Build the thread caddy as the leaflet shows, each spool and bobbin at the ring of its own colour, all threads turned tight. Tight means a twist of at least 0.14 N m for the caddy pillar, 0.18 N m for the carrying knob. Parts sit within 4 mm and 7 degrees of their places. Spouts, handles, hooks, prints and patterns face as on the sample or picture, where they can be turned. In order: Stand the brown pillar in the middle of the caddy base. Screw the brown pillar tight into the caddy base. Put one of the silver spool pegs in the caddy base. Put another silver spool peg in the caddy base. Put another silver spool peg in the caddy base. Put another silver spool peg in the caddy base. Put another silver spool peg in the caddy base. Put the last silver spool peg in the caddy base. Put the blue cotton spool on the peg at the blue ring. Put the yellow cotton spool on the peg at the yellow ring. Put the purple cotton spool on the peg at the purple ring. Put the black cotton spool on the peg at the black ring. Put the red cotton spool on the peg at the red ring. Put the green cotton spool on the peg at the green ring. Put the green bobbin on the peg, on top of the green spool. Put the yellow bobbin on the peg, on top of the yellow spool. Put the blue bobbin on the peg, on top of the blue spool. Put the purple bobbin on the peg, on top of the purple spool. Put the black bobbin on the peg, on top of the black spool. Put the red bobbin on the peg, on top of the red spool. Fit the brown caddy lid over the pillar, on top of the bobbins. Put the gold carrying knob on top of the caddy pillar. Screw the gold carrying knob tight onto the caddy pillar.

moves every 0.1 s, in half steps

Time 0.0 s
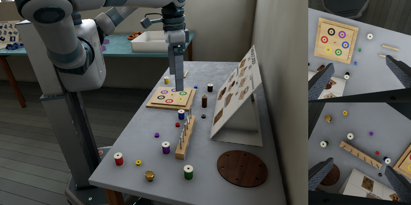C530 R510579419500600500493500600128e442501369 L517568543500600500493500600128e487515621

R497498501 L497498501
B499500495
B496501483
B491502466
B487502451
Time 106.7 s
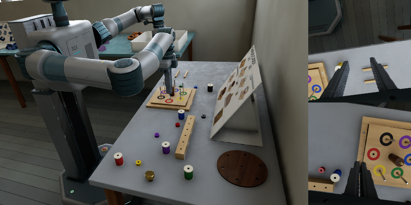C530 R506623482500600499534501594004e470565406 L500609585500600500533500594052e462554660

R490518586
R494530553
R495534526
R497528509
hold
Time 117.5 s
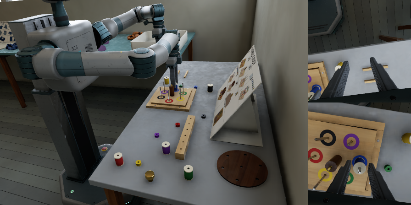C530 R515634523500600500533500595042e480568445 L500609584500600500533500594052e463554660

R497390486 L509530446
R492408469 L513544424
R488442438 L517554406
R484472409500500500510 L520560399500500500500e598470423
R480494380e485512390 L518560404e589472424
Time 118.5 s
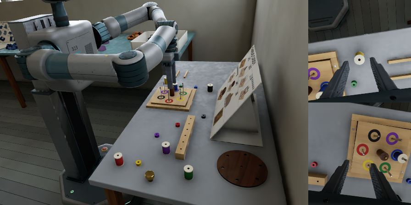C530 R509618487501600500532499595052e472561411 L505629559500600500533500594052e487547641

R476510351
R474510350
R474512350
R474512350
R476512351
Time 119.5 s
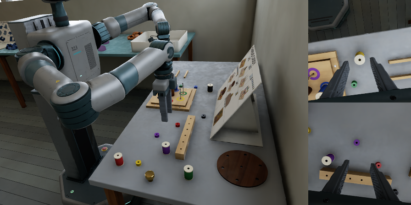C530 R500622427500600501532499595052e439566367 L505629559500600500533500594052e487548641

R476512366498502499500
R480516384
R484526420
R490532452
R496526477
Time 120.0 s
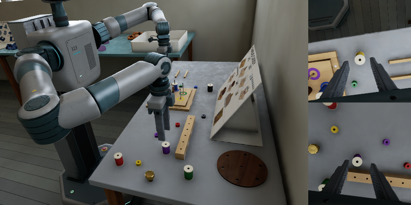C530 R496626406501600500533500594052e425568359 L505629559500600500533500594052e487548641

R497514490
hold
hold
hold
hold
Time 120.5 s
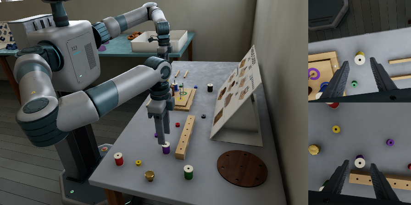C530 R496629404501600500533500594052e424569358 L505629559500600500533500594052e487548641

L498518499
L497538501
L497560501
L497566501
L497560501
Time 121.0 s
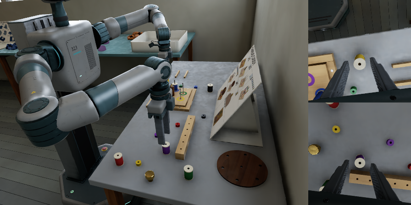C530 R496629404501600500533500594052e424569358 L505638559500600500533500594052e489551640

L497544501
L498526499
hold
L498502499
L498498499501500498474
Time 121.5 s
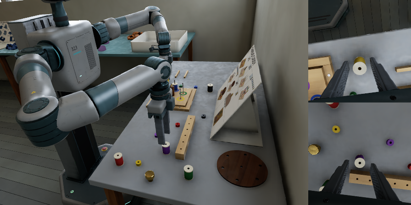C530 R496629404501600500533500594052e424569358 L505643559500600500533500594049e489554639

L497498501
hold
L497498501500500500495
hold
L498498499
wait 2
L498478499e501484496
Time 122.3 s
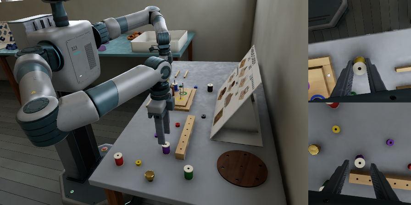C530 R496629404501600500533500594052e424569358 L505643559500600500533500594029e489554639

L498452499
L500416494
L502392484
L509388457
L516402427e548438432
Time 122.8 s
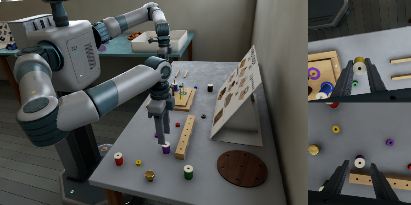C530 R496629404501600500533500594052e424569358 L506628556501600500533500594029e489547639

L525430396e571438398
L529454372e582444374
L532470360
L533478357500500500500
L534480355
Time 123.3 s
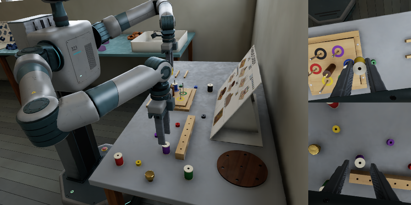C530 R496629404500600500533500594052e424569358 L512618532500600501533499594029e504536615

L534480355e558476353
L535480355e547480358
L533482363e537484362
L528492382e529496385
L521504408e521504408
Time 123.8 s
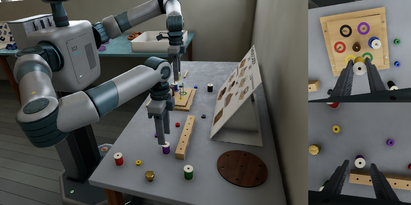C530 R496629404501600500533500594052e424569358 L518615506500600501533499594029e513532587

R499498502 L513520441
L506532470
L502528490
hold
hold
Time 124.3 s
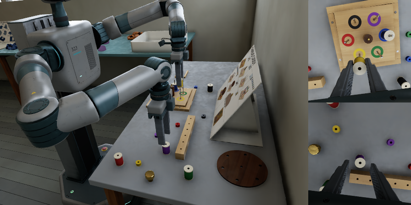C530 R496629404501600500533500594052e424569358 L520619496500600501533499594029e515535579

hold
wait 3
L501498504
hold
hold
hold
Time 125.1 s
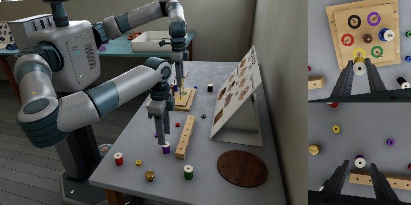C530 R496629404501600500533500594052e424569358 L521620496500600501533499594029e515535579

hold
L495506502
L495514502
L495524502
L497530501
L497544501
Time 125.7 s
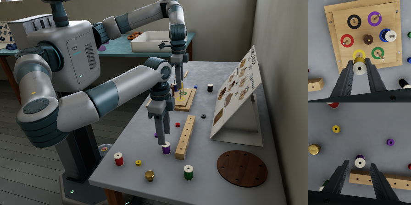C530 R496629404501600500533500594052e424569358 L520624496500600501533499594029e516537579

L497558501
L497566501
L497564501e509536488
L497552501
L497536501498500499513
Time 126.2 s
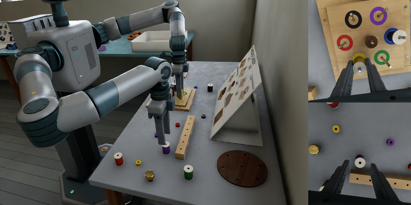C530 R496629404501600500533500594052e424569358 L520636496500600501533499594029e517543578

L497520501
hold
L499502502500500500500
hold
hold
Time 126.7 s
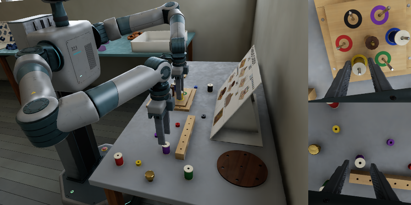C530 R496629404501600500533500594052e424569358 L520638496500600501533499594042e518545578

hold
R501516503
R503538503499500502500
R501560503e508524507
R499568502
R499560502
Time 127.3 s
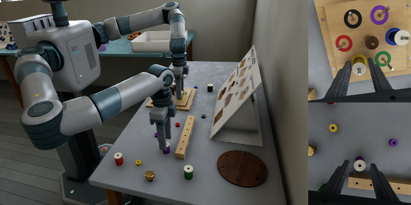C530 R496637404500600500533501594052e425572359 L520638496500600501533499594042e518545578

R497546503
R499526502 L497498501
hold
hold
R497500501500500500474
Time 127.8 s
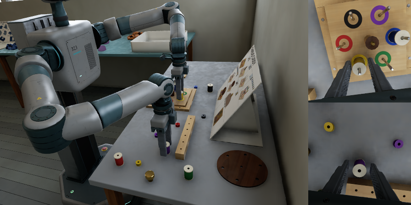C530 R496643404500600500533501594052e425575359 L520638496500600501533499594042e518545578

hold
hold
R497498501500500500495
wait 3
R499498502
hold
hold
R499476504 L497478501
R500456506 L497454501
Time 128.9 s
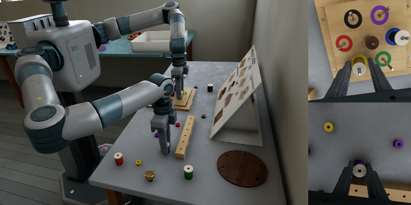C530 R496643404499600500533500594028e425575359 L520637496500600501533499594042e518545578

R499436519 L498418499
R499430538 L499394504
R501440573 L507390511e485444518
R502454605 L516400525500498500500e483450528
R503466631 L535428549500496500500e484466545
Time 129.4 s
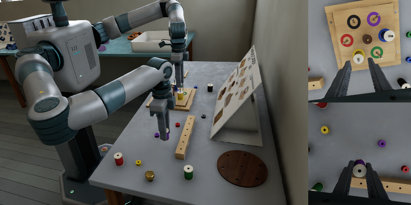C530 R497631414500600500533500594028e430570362 L521619497500600500533500594042e515535581

R501472643 L556452576500492500510e483486564
R502474647 L573468597500492500500e481500580
R501474649 L581476610500490500500e480508584
R501474649 L586478614500490500500e478512584
R501474649 L587480617500490500500e476510577
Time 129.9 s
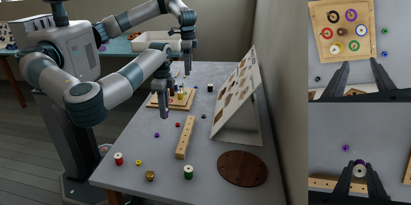C530 R498626443500600499533501594028e448568375 L535612515500600500527500596052e511533597

R501474649 L587480617500490500500
R502474647 L587480617501490498500
R500474647 L587478617501490498500
R501474645 L588478615501490498500
R501474645 L588478615503490499500
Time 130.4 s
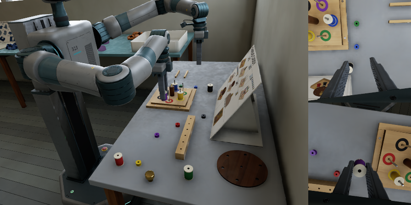C530 R499621473499600499533501594028e465565396 L553608539500600499521501598052e506536610

R501474645 L585480612503492499500e489506524
R500474647 L576484600503492499500e495506513
R500474647 L563492585501494498500e497504509
R501474645 L543506558501494498500
R501476637 L526520535
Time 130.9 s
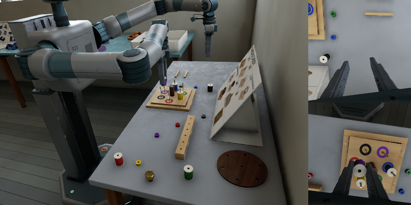C530 R500616502499600499533501594028e476561422 L569606558499600500515501599052e504537615

R500486617 L512520515
R499500591 L502512505
R498518557
R498530529
R498526510
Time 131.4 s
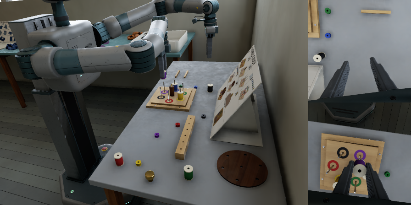C530 R500617520499600499533501594028e480560439 L570609560500600500515500599052e505539615

R497516501
hold
R498500499501500498500
hold
hold
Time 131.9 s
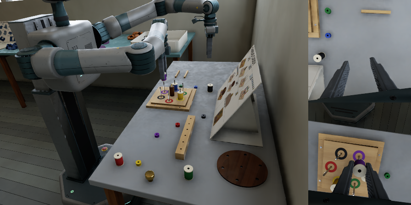C530 R501619520500600500533500594028e480562439 L570609560500600500515500599052e505539615

hold
hold
R497498497 L496498494
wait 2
L497496497
hold
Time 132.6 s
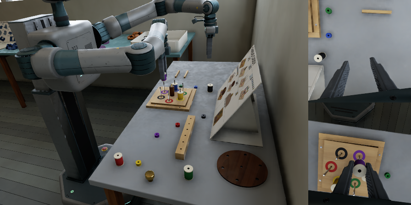C530 R501619520500600500533500594028e480562439 L570609560500600500515500599052e505539615

hold
R494504498
R492512497
R493522495
R495530496
R497544497
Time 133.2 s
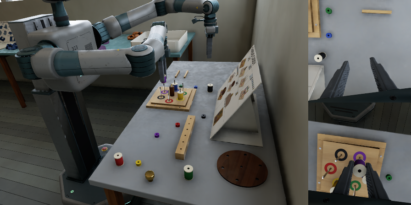C530 R500623520500600500533500594028e479564438 L570609560500600500515500599052e505539615

R496558499
R498566499
R498566499
R498552499
R496538499500500500513
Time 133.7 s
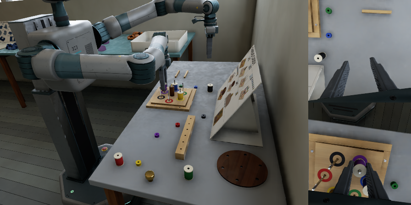C530 R500635520500600500533500594028e479571438 L570609560500600500515500599052e505539615

R496520499
hold
hold
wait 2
R498480499 L495504483500502500500
R498456499 L491512465500504500500
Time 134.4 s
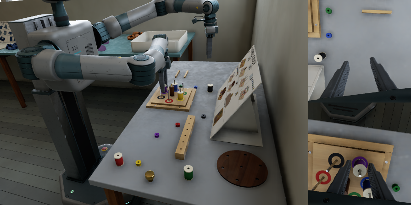C530 R500637520500600500533501594041e479573438 L570609559500600500515500599052e505539615

R498422499 L487522436500508500500
R497398497 L485532412500512500500
R493396491 L481538393500514500500
R489408479 L480544384500516500500
R479438452 L480544378501516498500e534512417
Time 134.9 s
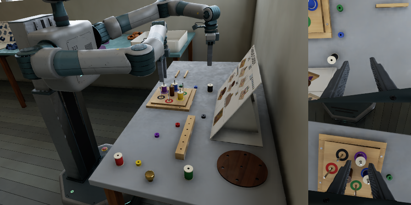C530 R499620519500600500533500594041e479562437 L568615543500600500522500597052e510541605

R470466425500500500510 L480546380501516498500
R461488396 L480546391500516500500
R455500379 L483546407500514500500
R450508369 L489544436
R446510368 L492540463
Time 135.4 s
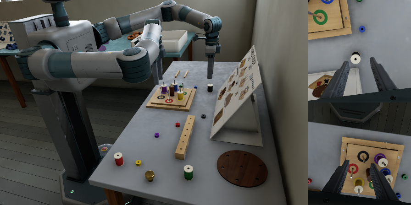C530 R492616499501600500533500594051e475561417 L564625522500600501532499595052e515544590

R447510366 L495528485
R447508366
R447508366
R447510366
R447510366
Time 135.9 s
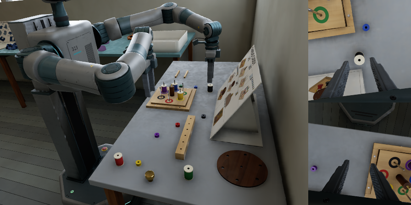C530 R483618475501600500533500594051e462564391 L564629520500600501533499595052e516546589

R447510364
R447508364
R447508366
R449508366
R449510366
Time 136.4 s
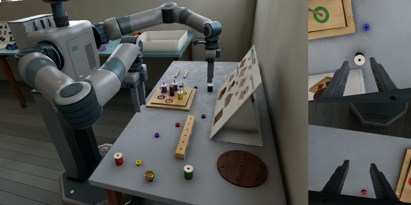C530 R472621446500600500533500594051e440567368 L564629520500600501532499595052e516546589

R449510366e364504410
R449510366e359500419
R448508368e353498425
R448508368e349500435
R448508368e353500449
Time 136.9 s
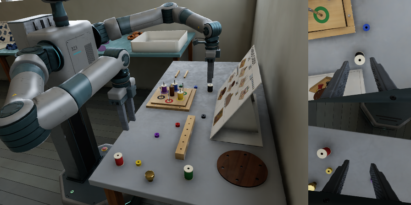C530 R461623419500600500533500594051e410567352 L564629520500600501532499595052e516546589

R449508371e357498459
R453512383e372498471
R462516401e396500481
R472524430e426500488
R483530460e459508496
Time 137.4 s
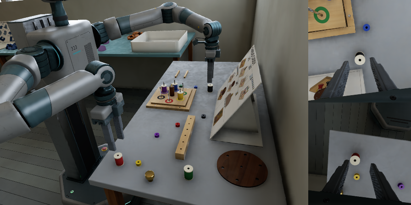C530 R453626396500600500533500594051e385566346 L564629520500600501532499595052e516546589

R492526482e484510498 L499500502
Re496504499
hold
hold
hold
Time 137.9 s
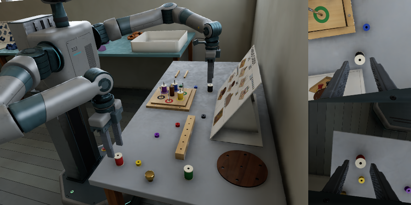C530 R452629394500600500533500594051e382567345 L564629520500600501532499595052e516547589

hold
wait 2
R501498504 L501500504
R500498506 L500500506
hold
hold
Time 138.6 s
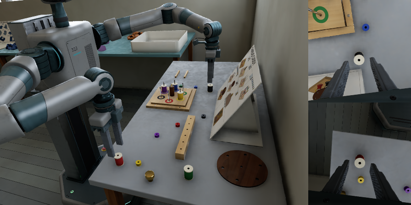C530 R452629394500600500533500594051e383567345 L564629520500600501532499595052e516547589

hold
hold
L498518499
L496538499
L496560499e505528491
L498566499e506532489
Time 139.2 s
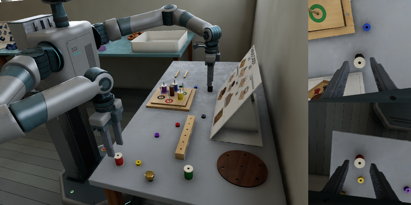C530 R452629394500600500533500594051e383567345 L564635520500600501533499595052e516549589

L500560500e507530488
Re502508501 L497546501e503526492
L497526501498500499500e501514496
Le501508498
L499502502
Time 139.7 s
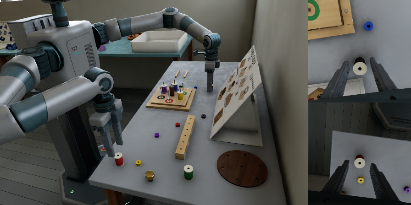C530 R452629394500600500533500594051e383568345 L564643520500600500533500595052e517553588

L499498502500500500474
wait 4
L497498501500500500495
hold
hold
L499478502
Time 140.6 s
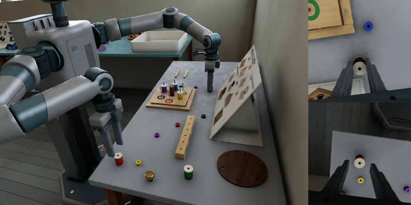C530 R452629394500600500533500594051e383568345 L564643520500600500533500595029e517553588

L497456501
L494420500
L484398498
L463392495
L438402490
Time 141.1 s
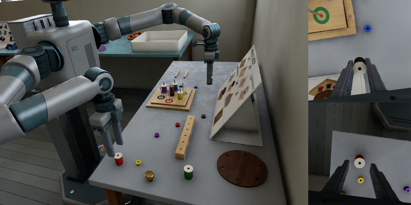C530 R452629394500600500533500594051e383567345 L562629519500600500532500595029e516546590

L406428483e485452522
L381450476e485458522
L365470474e488464517
L359478472
L357482472
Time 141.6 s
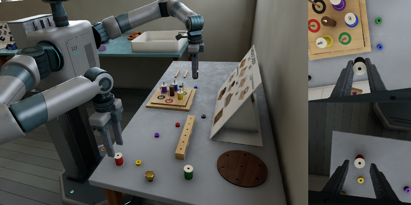C530 R452629394500600500533500594051e383568345 L540618515501600501532499595029e513537595

L357484472
L357484472
L357486472e499474478
L359486472e500470470
L365486472
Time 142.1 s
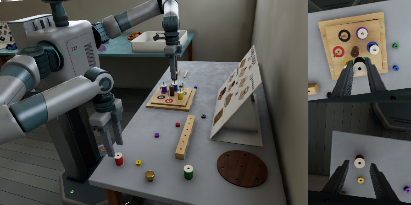C530 R452629394500600500533500594051e383568345 L515615510501600500532499595029e512532593

L387496478
L413508483
L444524490
L470534495
L487528500
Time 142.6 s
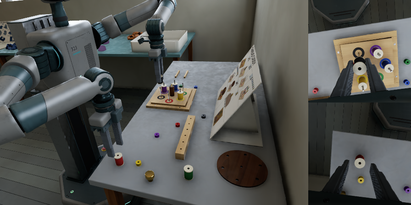C530 R452629394500600500533500594051e383568345 L495617506500600501533499595029e513530586

hold
L497504501
hold
hold
L499506502
L499514502
